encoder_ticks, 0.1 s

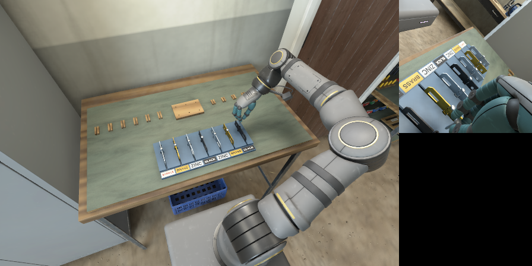R joints 84 58 79 86 -20 86 -97, 410 -161 102, 0 0 -100, -1 100 0, 2, tips 13 31 104, 21 47 106, 5 43 105. Torso joints 507. Base. Camera 10 134 623, 58 -20 -79, -32 -95 0
3007,2711,2950,3030,1815,3032,944,2,13,31,104,21,47,106,5,43,105,507,0,0,2048

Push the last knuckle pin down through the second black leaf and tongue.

2984,2703,2930,3022,1799,3039,959,0,13,32,104,20,46,105,5,43,105,507,0,0,2048
